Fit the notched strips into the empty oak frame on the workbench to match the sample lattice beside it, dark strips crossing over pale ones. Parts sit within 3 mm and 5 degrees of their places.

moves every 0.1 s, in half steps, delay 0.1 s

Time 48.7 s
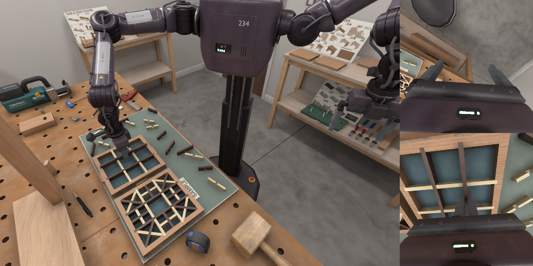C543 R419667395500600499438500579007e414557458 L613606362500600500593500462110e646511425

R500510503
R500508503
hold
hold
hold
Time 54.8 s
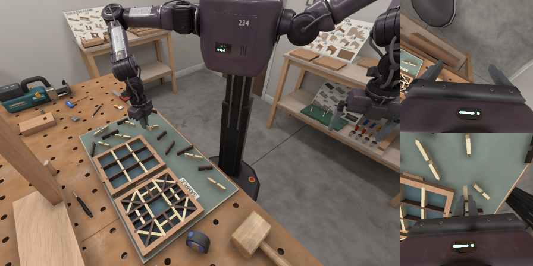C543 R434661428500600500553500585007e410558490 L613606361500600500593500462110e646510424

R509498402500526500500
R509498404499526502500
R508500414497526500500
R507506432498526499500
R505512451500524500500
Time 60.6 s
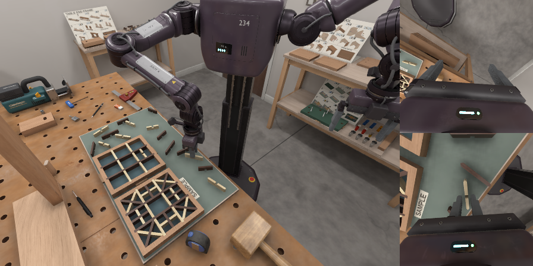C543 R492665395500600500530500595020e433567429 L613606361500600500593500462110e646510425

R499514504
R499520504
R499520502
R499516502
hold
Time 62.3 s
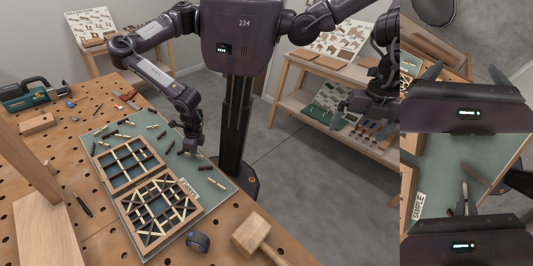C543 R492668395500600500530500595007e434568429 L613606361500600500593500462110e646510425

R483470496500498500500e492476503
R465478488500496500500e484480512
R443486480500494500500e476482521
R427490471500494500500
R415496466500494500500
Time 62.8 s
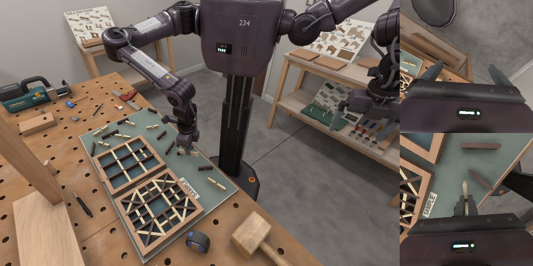C543 R485661392500600500527500596007e430562432 L613606361500600500593500462110e646510425

R410498464500494500500
R407500461498494499500
R405498463497494500500
R407498464499496502500
R408500462500496500500e502490494
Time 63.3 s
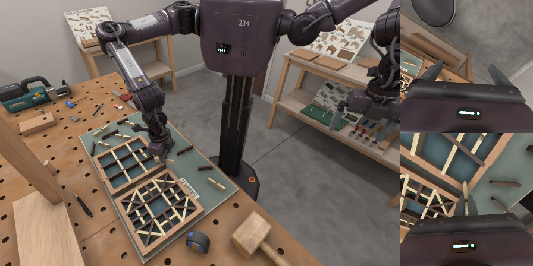C543 R460660381501600500521500598007e424560439 L613606361500600500593500462110e646510425

R407500461500494500500
R407498461499494502500
R411498465499494502500
R417500467499494502500
R427504474499494502500
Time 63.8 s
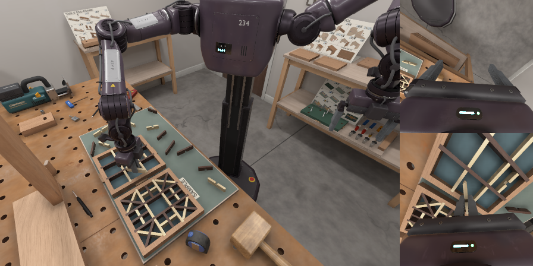C543 R435660370500600500516500599007e426558437 L613606361500600500593500462110e646510425

R442510478
R461512484500496500500
R477510493500496500500
R490506499
R496500502
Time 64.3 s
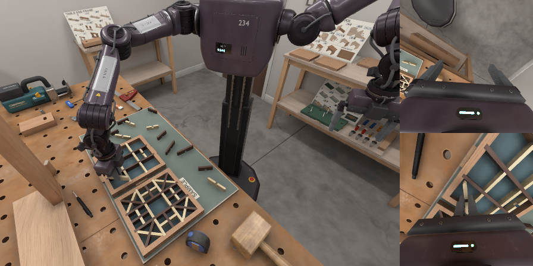C543 R421663364500600500512500599007e430561431 L613606361500600500593500462110e646510425

hold
hold
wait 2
R502500504499500502500
R502502504
R500504503
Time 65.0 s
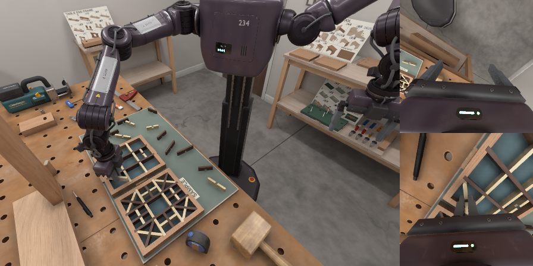C543 R421664364500600500512500599007e430561431 L613606361500600500593500462110e646510425

R500504503
R499506504
R499506504
R500504503
hold
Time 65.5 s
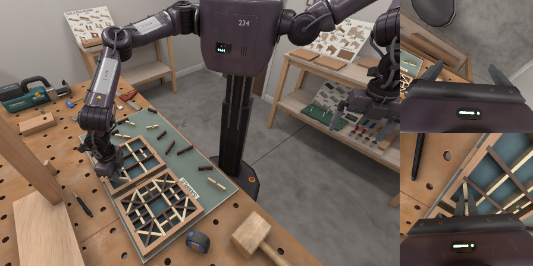C543 R421665364500600500512500599007e431562431 L613606361500600500593500462110e646510425

hold
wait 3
R500498506
hold
hold
hold
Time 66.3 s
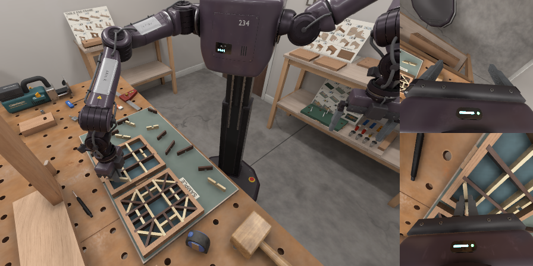C543 R421665364499600500512500599007e431562431 L613606361500600500593500462110e646510425

R499504504
R499510504498500499500
R500514503
R500514503
R500510503
R499508504
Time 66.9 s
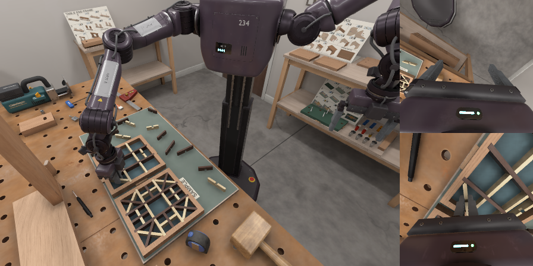C543 R421668364500600499512501599007e431564431 L613606361500600500593500462110e646510425

hold
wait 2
R502502504500500500510
R502502504500500500507
hold
hold
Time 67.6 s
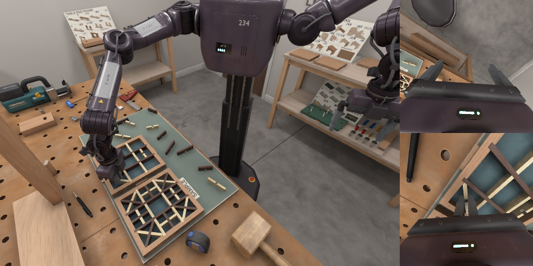C543 R421669364500600499512501599007e431565431 L613606361500600500593500462110e646510425

hold
hold
R499494502
R499480504
R498468506
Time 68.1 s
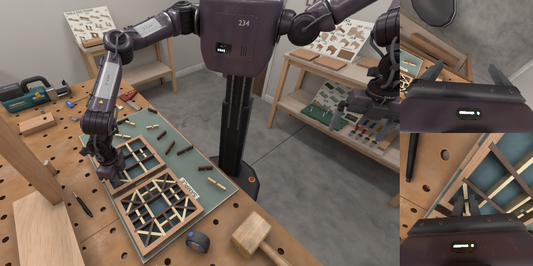C543 R421669364500600499512501599014e431565431 L613606361500600500593500462110e646510425

R490470521500504500500
R477476538500508500506
R464484559500508500500
R453488576500510500500e456482557
R445494587501512498500e459484565
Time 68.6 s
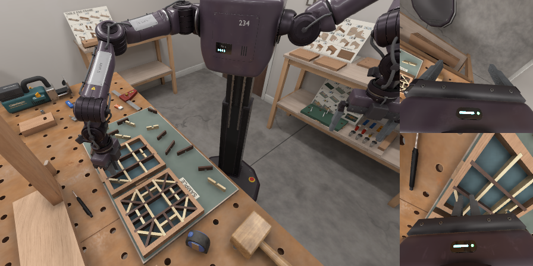C543 R415663374499600499517501599014e424560439 L613606361500600500593500462110e646510425

R441498592501512498500
R441500595500510500500
R441500595500510500500
R444498592501510498500
R446500586501512498500
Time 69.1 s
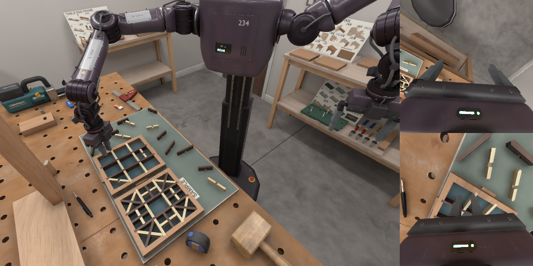C543 R399662399500600499528501596020e413557461 L613606362500600500593500462110e646510425

R455506573500512500500
R466510558500510500500
R476512540502508501500
R485512527502506501500
hold
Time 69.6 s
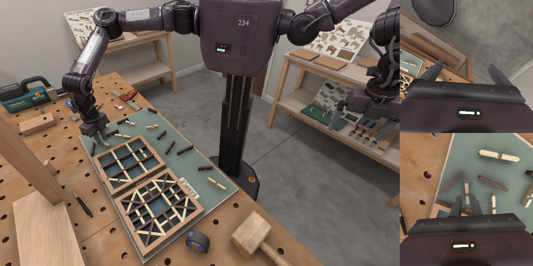C543 R388665414500600500536500593020e410558475 L613606362500600500593500462110e646510425

R499500504
R502498501
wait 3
R503498500
hold
hold
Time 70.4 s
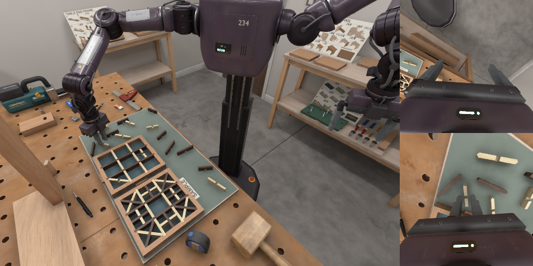C543 R388665415500600500537500593020e410558476 L613606362500600500593500462110e646510425

R502498501
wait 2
R502508501
R502518501
R502522501e501502480
R502520501e501502480
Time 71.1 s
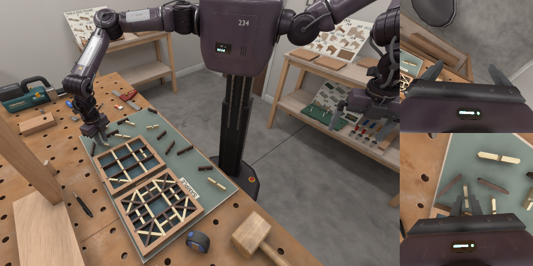C543 R388667415500600500537500593020e410559475 L613606362500600500593500462110e646510425

hold
hold
R502498501
R502498501500500500480
hold
hold
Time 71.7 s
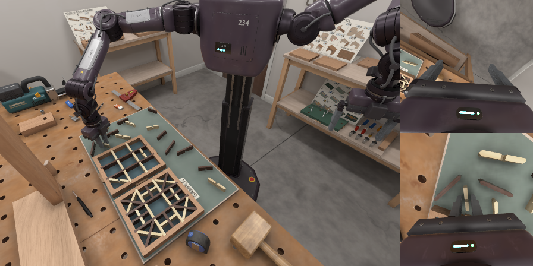C543 R388670415500600500537500593020e410559473 L613606362500600500593500462110e646510425

hold
hold
hold
R500496503
R500488503
R502476501
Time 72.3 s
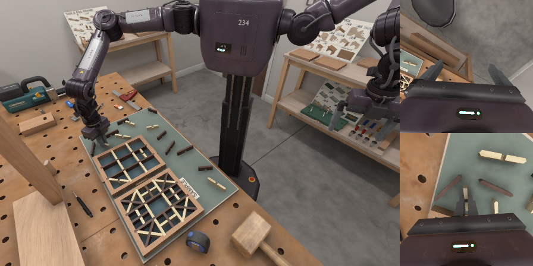C543 R388670415500600500537500593007e410559473 L613606362500600500593500462110e646510425

R502466501
R503464500500502500500
R511468488500510500500
R519478472500518500500
R532486451500522500500
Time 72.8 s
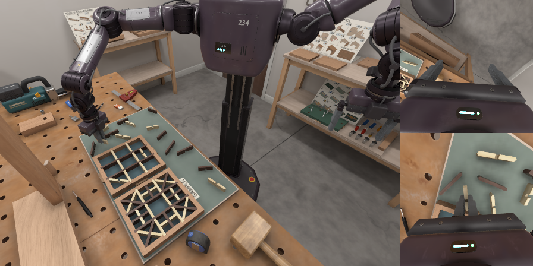C543 R389662413500600500540500592007e410557475 L613606362500600500593500462110e646510425

R541490435500524500500
R547494424500524500500
R551496420500524500500
R551498420500526500500
R547500424500526500500
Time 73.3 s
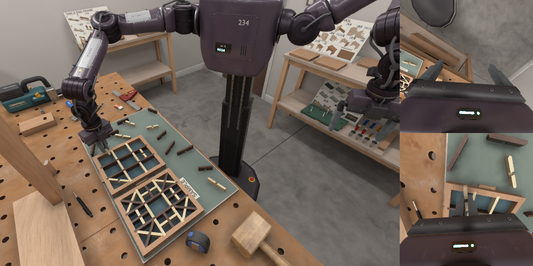C543 R400660395500600500559500580007e413558461 L613606361500600500593500462110e646510424

R540504436498526499500
R532508451498524499500e528510447
R522512469499520502500
R513510482499514502500
R507506492
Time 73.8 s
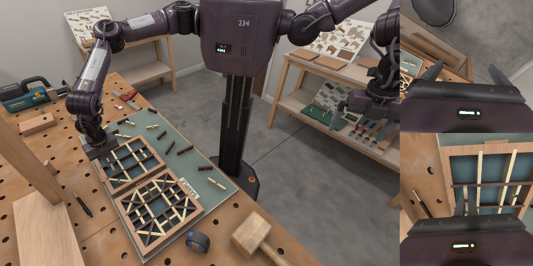C543 R410662379500600500576500564007e420561446 L613606361500600500593500462110e646510425

hold
hold
hold
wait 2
R497498503
hold
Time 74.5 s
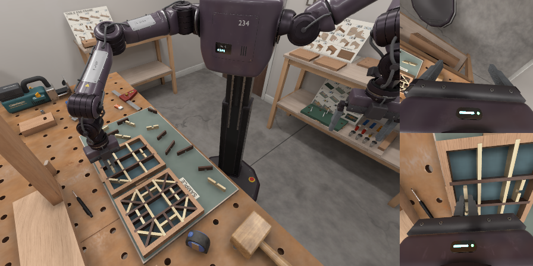C543 R410663377500600500578500562007e420562444 L613606361500600500593500462110e646510425

hold
hold
R502502504
R502504504503502500500
R500506503
R502506501500500500500
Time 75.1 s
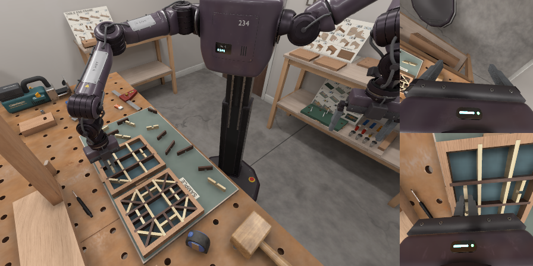C543 R410664378500600501579499562007e421562444 L613606362500600500593500462110e646510425

R500506503
R500506503
hold
hold
hold
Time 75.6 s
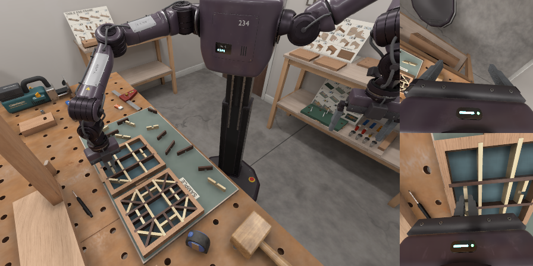C543 R410666377500600501579499562007e421563443 L613606361500600500593500462110e646510425

R500504503
R500512503
R500514503
R500514503
R500510503
R500508503
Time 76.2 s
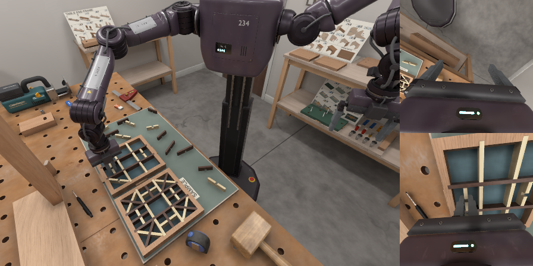C543 R410669377500600501579499562007e422565442 L613606361500600500593500462110e646510425

hold
hold
hold
R500504503500500500510
R500504503500500500507
hold
